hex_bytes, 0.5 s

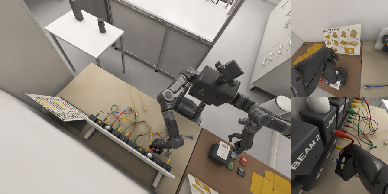R 164 1064 79, -10 89 -44, -84 16 51, 1, tips 17 34 106, 18 56 109, 6 45 62, -10 43 56, -22 42 51. L 566 785 100, -28 96 -2, -7 0 100, 12, tips 17 -28 107, 17 -66 108, 6 -43 74, -10 -40 66, -21 -39 59. Base. Camera 1105, 8 89 44, 100 -9 0

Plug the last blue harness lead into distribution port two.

82D80A8167EE7F9809FFF800800800800800800800800800800800800800800800800800800800800800DEE800800800800800800800800800800800800800800800800800800
